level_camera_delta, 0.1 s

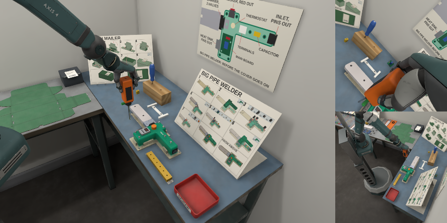R -163 463 769, -1 100 2, 73 -1 69, 36, tips 15 20 124, 21 73 125, 4 70 125. Base. Camera 1520, 1 61 80, 100 -1 0

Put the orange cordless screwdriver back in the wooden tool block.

R499499501500500500485t504536488i499480494m501487496 B528501549
